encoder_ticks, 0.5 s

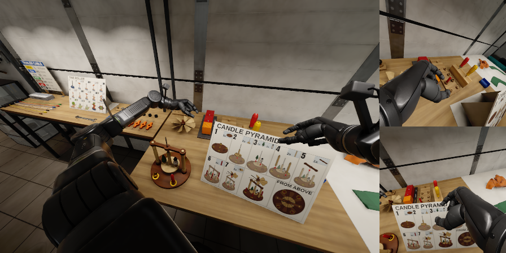R joints 72 22 -50 114 52 -84 89, 462 48 334, 1 64 -77, 100 -1 0, 21, tips 15 21 124, 15 72 126, 6 44 75, -10 40 66, -21 39 59. L joints 8 71 2 83 122 -51 13, 487 446 221, 20 -84 -50, -97 -24 2, 19, tips 15 -23 125, 15 -70 126, 7 -43 74, -10 -40 66, -21 -39 59. Torso joints 342. Base. Head 44 39. Camera 59 62 604, 55 54 -64, 70 -72 -1
2872,2301,1476,3344,2642,1088,3059,21,15,21,124,15,72,126,6,44,75,-10,40,66,-21,39,59,2140,2858,2065,2993,3437,1463,2196,19,15,-23,125,15,-70,126,7,-43,74,-10,-40,66,-21,-39,59,342,0,0,2048,2549,2492

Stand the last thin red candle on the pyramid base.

2872,2301,1476,3343,2643,1088,3058,22,15,21,124,15,72,126,6,44,74,-9,40,66,-21,39,59,2553,2687,1773,2856,3132,1346,2172,19,15,-23,125,15,-70,126,7,-43,74,-10,-40,65,-21,-39,59,341,0,0,2048,2549,2492
